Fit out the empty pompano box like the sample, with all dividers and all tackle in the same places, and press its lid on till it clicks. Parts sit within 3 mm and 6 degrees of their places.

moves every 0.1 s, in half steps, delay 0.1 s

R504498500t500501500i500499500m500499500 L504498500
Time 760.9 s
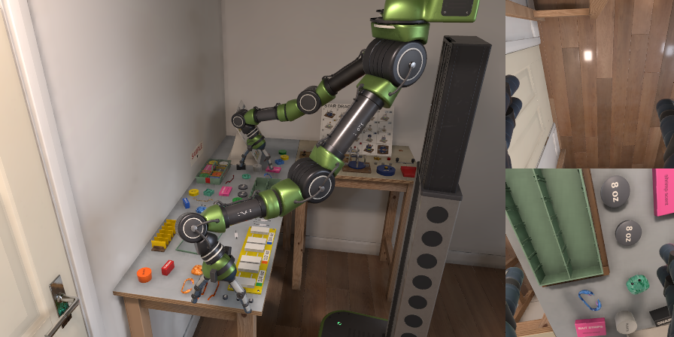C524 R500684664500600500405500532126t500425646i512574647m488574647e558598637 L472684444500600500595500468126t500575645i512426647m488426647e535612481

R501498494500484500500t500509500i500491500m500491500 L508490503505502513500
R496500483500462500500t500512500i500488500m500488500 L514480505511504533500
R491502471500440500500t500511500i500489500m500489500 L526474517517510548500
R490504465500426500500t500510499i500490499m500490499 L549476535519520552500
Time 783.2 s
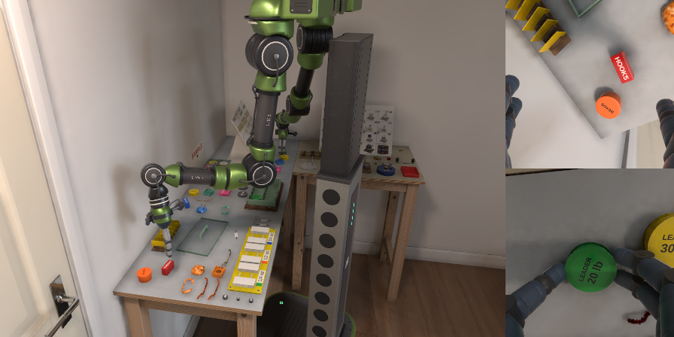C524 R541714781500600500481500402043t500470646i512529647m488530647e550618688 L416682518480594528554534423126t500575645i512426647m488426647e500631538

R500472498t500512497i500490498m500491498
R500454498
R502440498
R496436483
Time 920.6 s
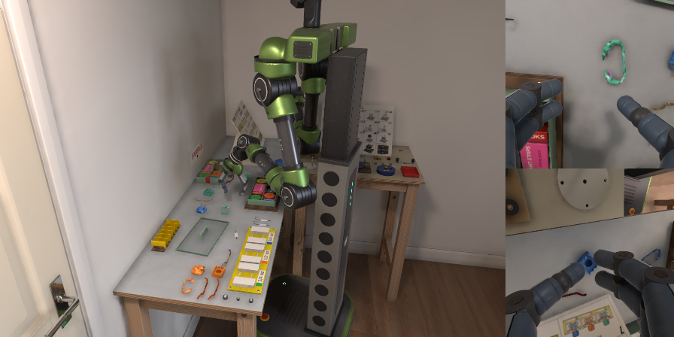C524 R553679751493594466482465408008t500487645i512512647m488512647e563665681 L474694620500600500402500520053t500535645i512466647m488466647e535657544

hold
hold
B498504506
B495513515
L500498496500500500500 B492523526
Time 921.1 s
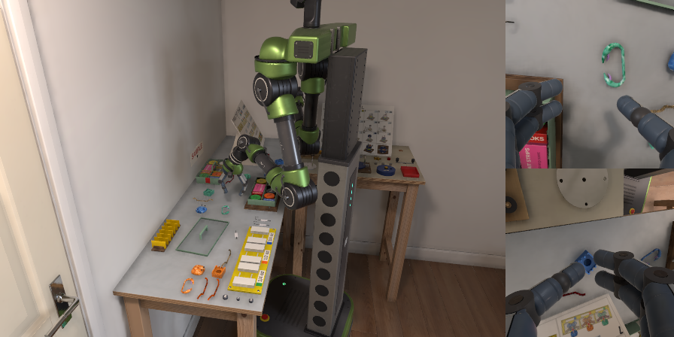C524 R551680751493594466483465408008t500487645i512512647m488512647e563665680 L474694618500600500402500519053t500535645i512466647m488466647e535657543

B488531537
B484538547
B481546555
B479552562
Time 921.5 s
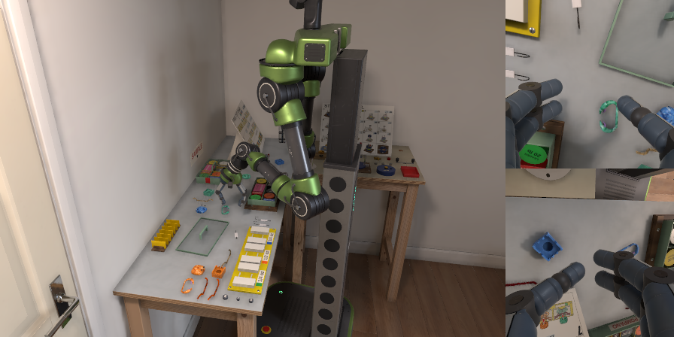C524 R534679732498594466494465406008t500487645i512512647m488512647e555665666 L473694591500600500400500507053t500535645i512466647m488466647e543657527

B476556568
L502500498 B474558572
B473561575
B473562576
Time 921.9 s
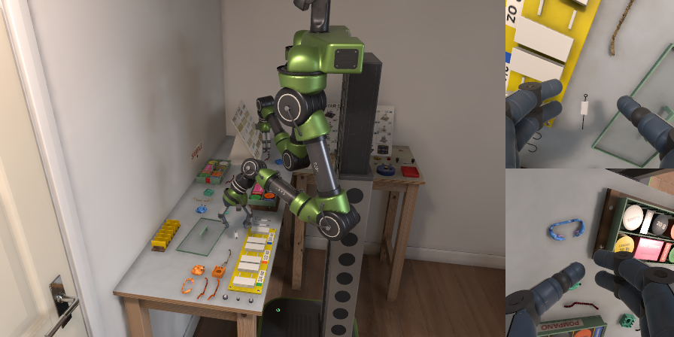C524 R510679698505594466514465407008t500487645i512512647m488512647e545665639 L480694547500600500401500486053t500535645i512466647m488466647e560657500

B473561576
B473560573
B475557569
B478552564
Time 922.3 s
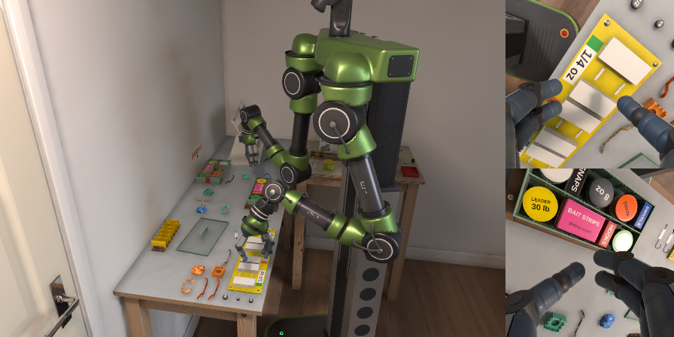C524 R493679655513594468535466413008t500487645i512512647m488512647e540665606 L499694502500600500407500464053t500535645i512466647m488466647e587657474

B480546558
B483540549
B487533540
B491525530
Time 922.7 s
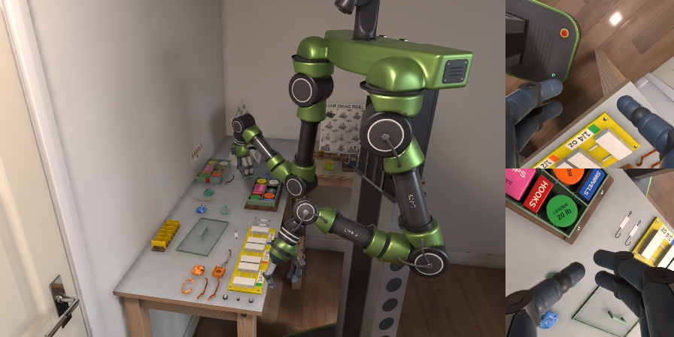C524 R487679623518594471549466420008t500487645i512512647m488512647e542665581 L518694472500600500414500449053t500535645i512466647m488466647e612657459

B494516519
B498507508
hold
hold
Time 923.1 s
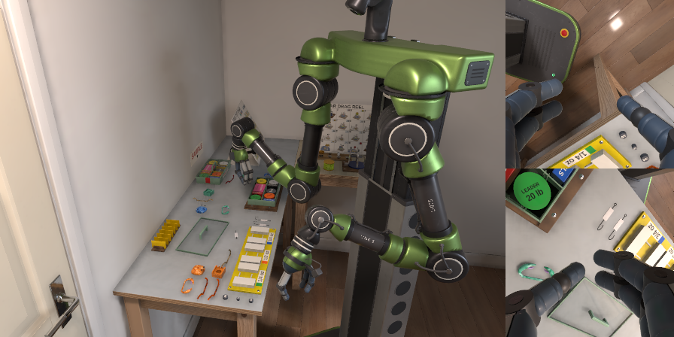C524 R487679613519594472553466422008t500487645i512512647m488512647e544665571 L525694464500600500417500445053t500535645i512466647m488466647e621657455

hold
hold
hold
hold
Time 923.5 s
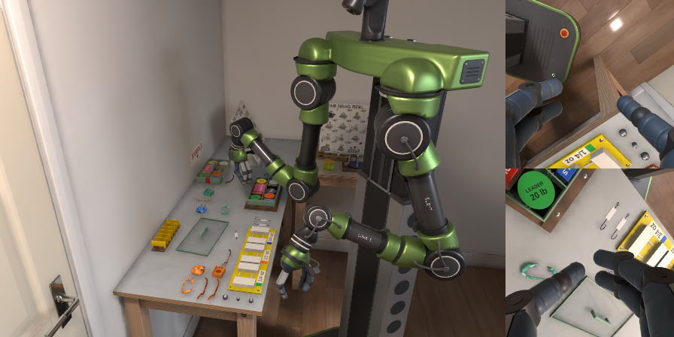C524 R486679614519594471552465422008t500487645i512512647m488512647e543665572 L524694465500600500417500445053t500535645i512466647m488466647e621657455

hold
hold
R480504484502506502500
R456508461506514503500
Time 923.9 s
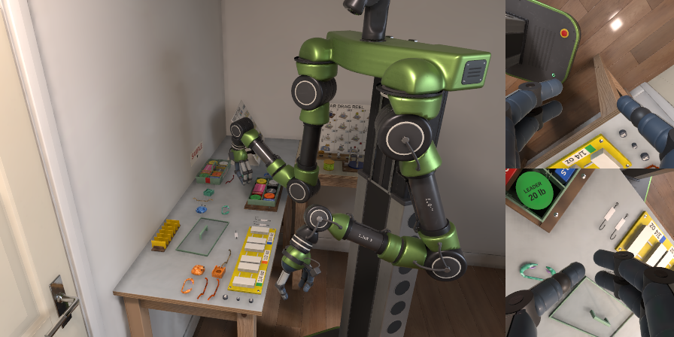C524 R486679614519594471552466422008t500487645i512512647m488512647e544665571 L524694465500600500417500445053t500535645i512466647m488466647e621657455

R425512434508522505500
R404516416511528507500
R391518406511530507500
R386520402513532507500
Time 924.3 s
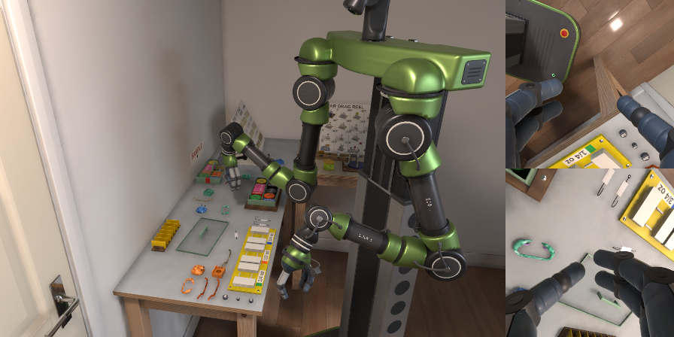C524 R472682603513596474542471414008t500487645i512512647m488512647e542665571 L524694465500600500417500445053t500535645i512466647m488466647e621657455

R382520401513534507500
R382520399514534505500
R382520399514534505500
R384520399514534505500
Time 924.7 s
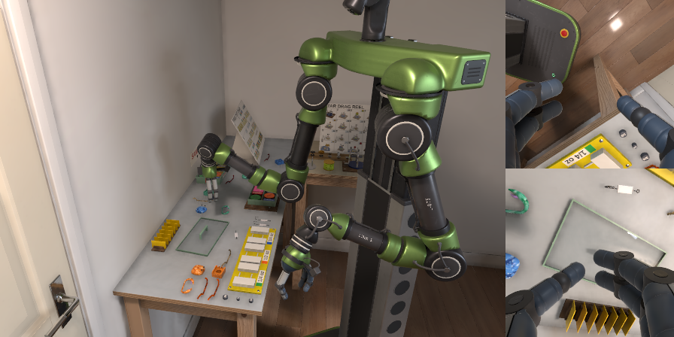C524 R451686586506598481525480405008t500487645i512512647m488512647e532664571 L524694465500600500417500445053t500535645i512466647m488466647e621657455

R384520399514534503500
R384518399514534503500
R384518399514534503500
R384518399514532501500
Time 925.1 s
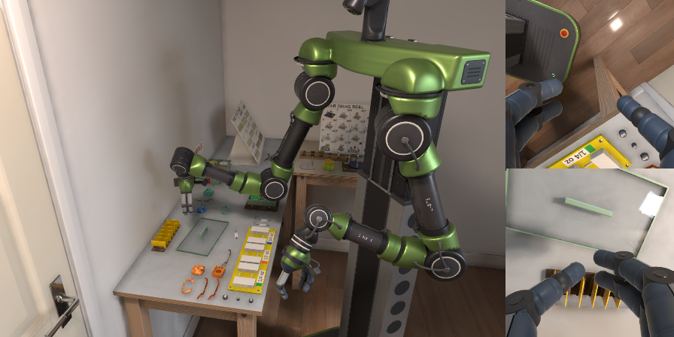C524 R429690569501599489505489401008t500487645i512512647m488512647e514659566 L524694465500600500417500445053t500535645i512466647m488466647e621657455

R391518406514530501500
R400514415512528501500
R421512431510524501500
R441508450508518501500
